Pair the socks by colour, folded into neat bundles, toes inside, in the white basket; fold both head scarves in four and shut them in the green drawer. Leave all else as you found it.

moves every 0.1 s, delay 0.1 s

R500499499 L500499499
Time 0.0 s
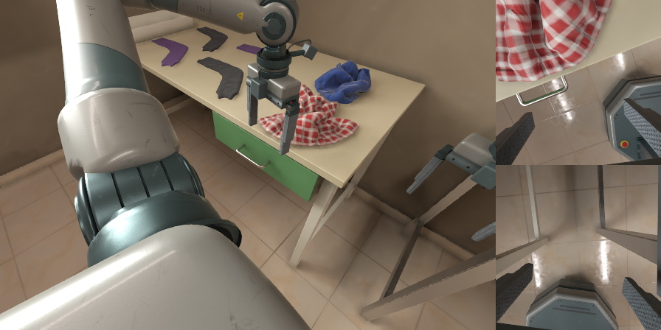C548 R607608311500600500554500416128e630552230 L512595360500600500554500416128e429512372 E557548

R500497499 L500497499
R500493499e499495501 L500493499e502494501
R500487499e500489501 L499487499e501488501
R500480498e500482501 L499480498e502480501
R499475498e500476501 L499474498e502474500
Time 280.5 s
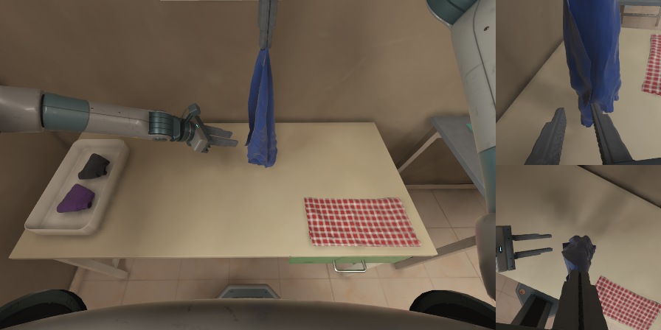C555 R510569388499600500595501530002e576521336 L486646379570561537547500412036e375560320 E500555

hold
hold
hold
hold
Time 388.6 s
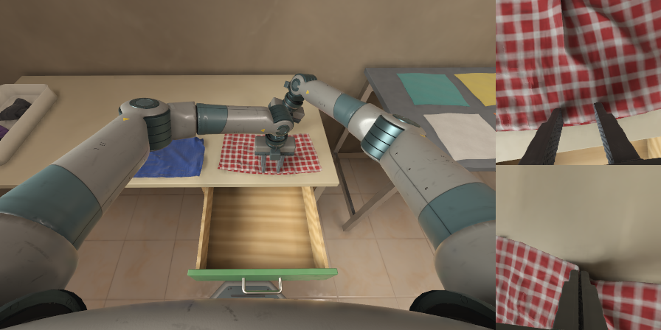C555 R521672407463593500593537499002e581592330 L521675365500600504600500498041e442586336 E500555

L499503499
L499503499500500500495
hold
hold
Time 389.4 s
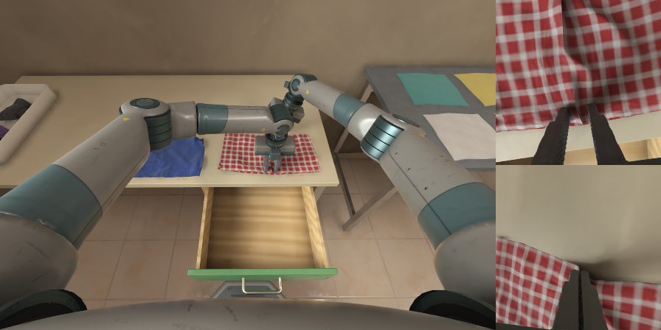C555 R521672407463593500593537499002e580593330 L521674365500600503600500499028e443586336 E500555

hold
L499503499501500500494
hold
hold
L499503499500500500500
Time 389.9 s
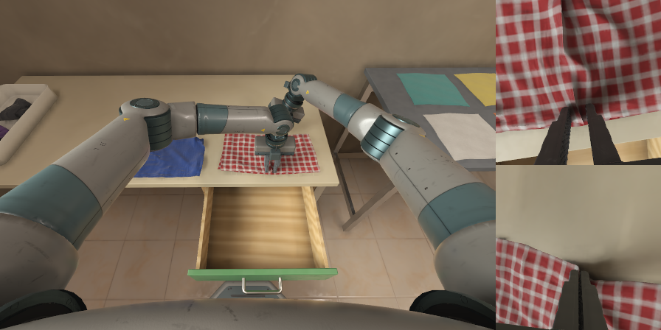C555 R521672407463593500593537499002e581593331 L521675365500600504600500498022e443586336 E500555

L499503498500500500493
hold
hold
hold
L499502498500500500495
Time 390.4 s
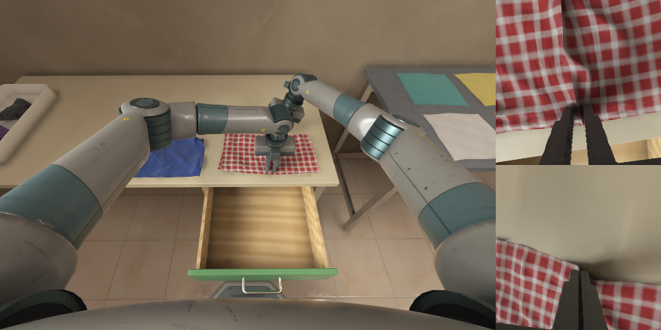C555 R521672407463593500593537499002e581593330 L521675365500600504600500498016e442586336 E500555

L499503498
hold
hold
L499503499500500500496
hold
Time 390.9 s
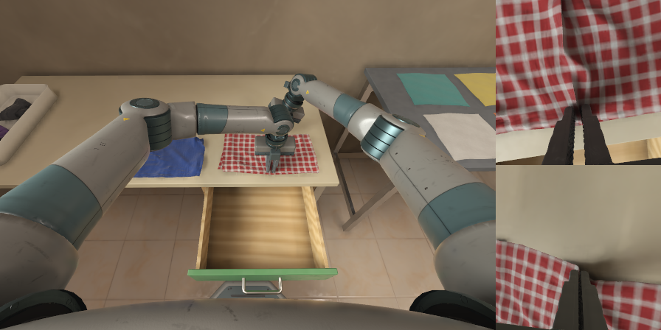C555 R521672407463593500593537499002e581593330 L521675365500600504600500498011e442586336 E500555

hold
hold
L499503499500500500495
hold
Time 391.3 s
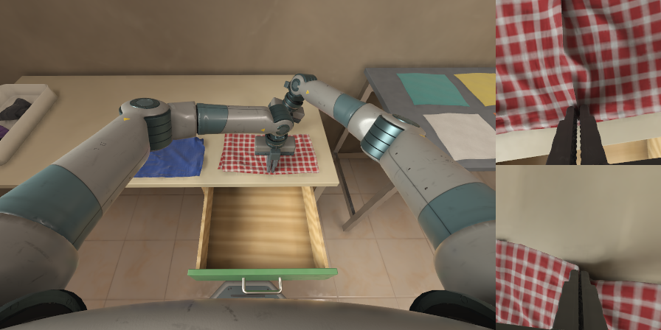C555 R521672407463593500593537499002e581593331 L521675365500600503600500498002e443586336 E500555

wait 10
L499502500501500500500
L498501502502500500500
L498501504
L498500505502499500513
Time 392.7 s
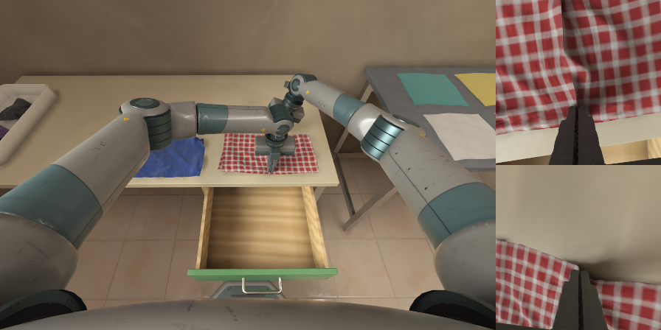C555 R521672407463593500593537499002e580593331 L521674365500600504600500498002e443586336 E500555

L498500504502499500500
L498499502502499500526
L498499500502500500500
L498498499503500500517
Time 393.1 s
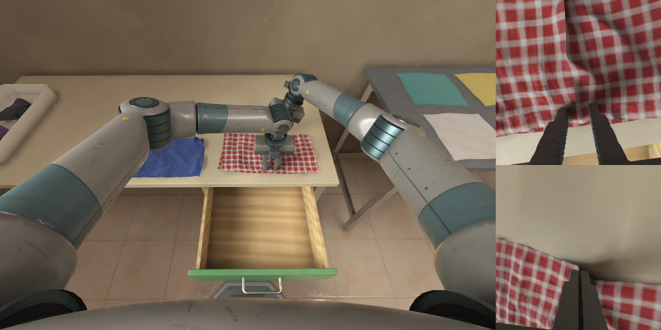C555 R521672407463593500593537499002e581592330 L520674366500600506600500499030e442585336 E500555

L497497497506500500500
L496496494508500500500
L497497492509500500500
L497498492508500499500
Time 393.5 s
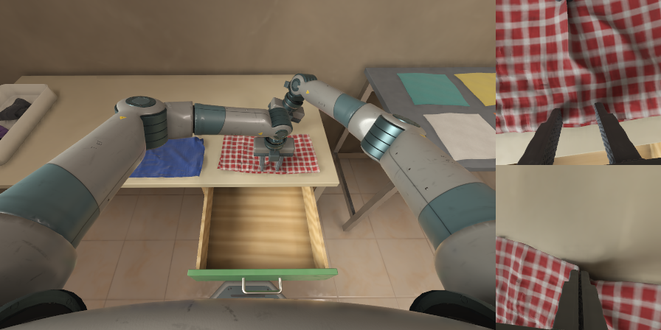C555 R521672407463593500593537499002e581592330 L519674365500599512600500499047e440585336 E500555

L498499492507500499500
L498499493506500500500
hold
L499499497
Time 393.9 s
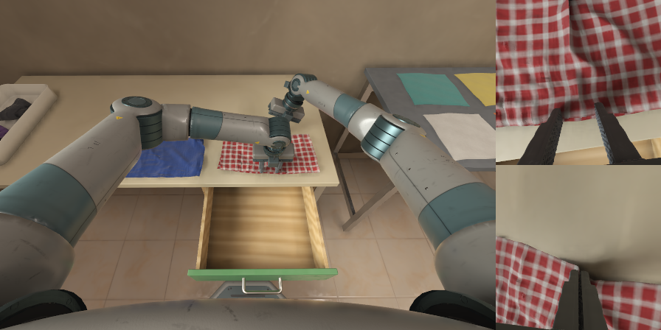C555 R521672407463593500593537499002e581592330 L519674363500598520600500499047e438585336 E500555

hold
hold
hold
L499499500504500500500
L499498501508501499500
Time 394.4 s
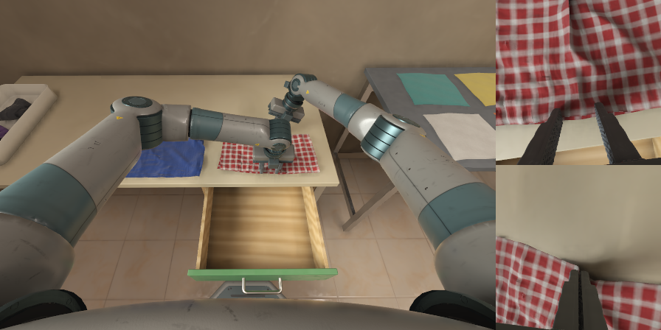C555 R521672407463593500593537499002e581592330 L519674363500598521600500499047e438585336 E500555

L499498501
hold
L499498500502500500500
hold
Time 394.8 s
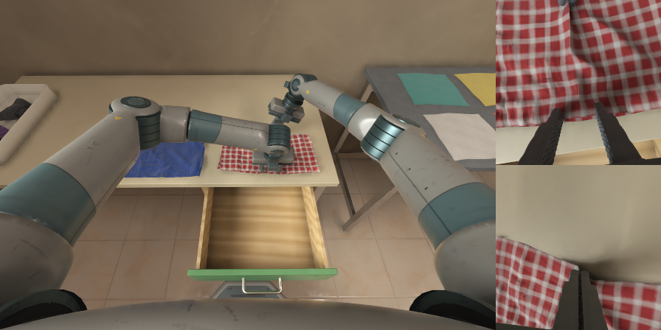C555 R521672407463593500593537499002e581592330 L519673364501596527600499498047e437585336 E500555

L500499499
hold
L500500499
L499502499
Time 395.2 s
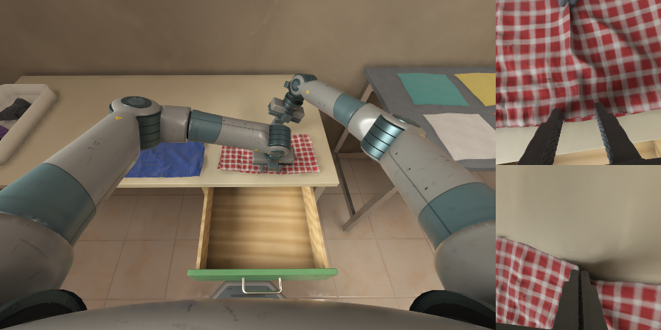C555 R521672407463593500593537499002e581592330 L519673364501596528600500499047e437585336 E500555

L499503500
L499504500
L499504501500500500493
hold
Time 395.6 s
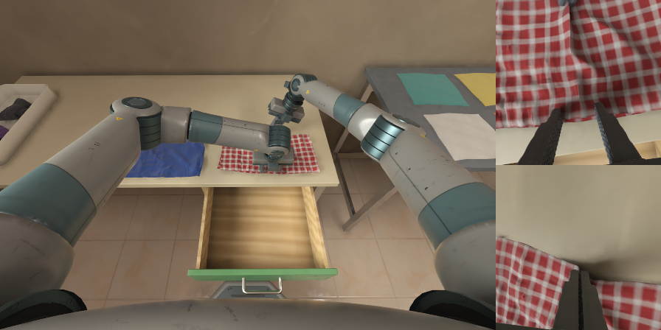C555 R521672407463593500593537499002e581593330 L519674364501596528600500499047e437585336 E500555

L499504500
L499503499
L499503499500500500495
hold
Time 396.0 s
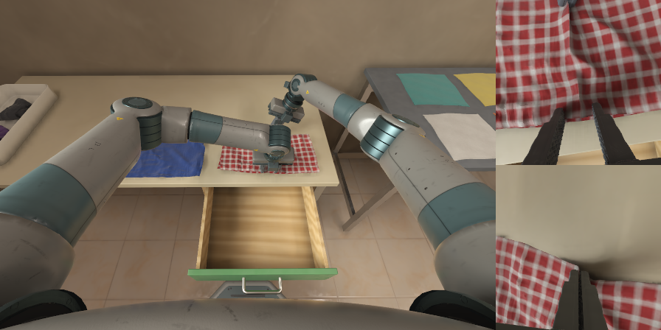C555 R521672407463593500593537499002e580593331 L519674365501596528600500498036e438585336 E500555

hold
hold
L499503499500500500495
hold
hold
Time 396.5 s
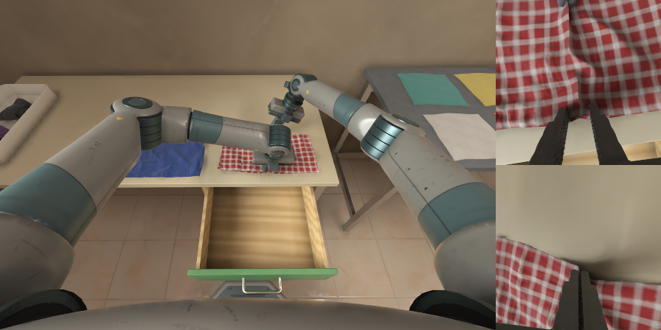C555 R521672407463593500593537499002e580593331 L519674364501596528600500498031e438585336 E500555

hold
L499503500500500500494
hold
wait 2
L498503499500500500495
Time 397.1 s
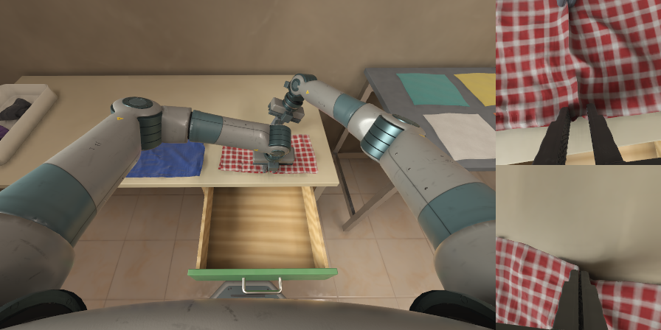C555 R521672407463593500593537499002e581593331 L519674365501596528600500498025e438585336 E500555

hold
hold
hold
L498504499500499500494
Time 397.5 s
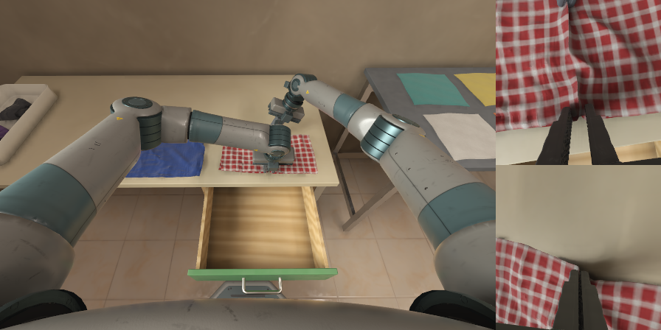C555 R521672407463593500593537499002e580593331 L519674364501596528600500498020e438585336 E500555

hold
L499503499
hold
L499503499500500500495
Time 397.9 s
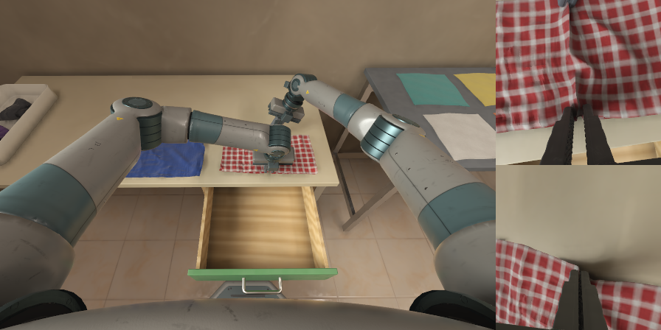C555 R521672407463593500593537499002e581593331 L519674365501596528600500499014e438585336 E500555

hold
L498504499
hold
L498503499500500500497
hold
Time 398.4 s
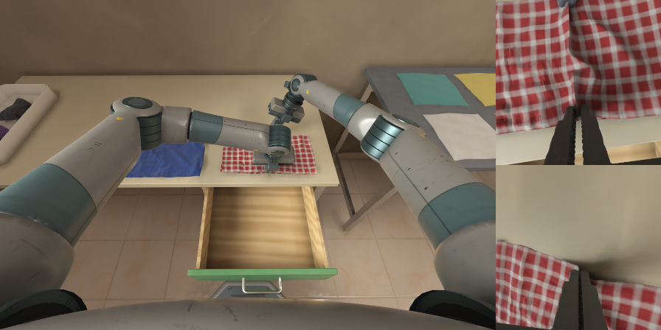C555 R521672407463593500593537499002e581593331 L519674365501596528600500499009e438585336 E500555

L498503499499500500504
hold
L498504499500500500495
hold
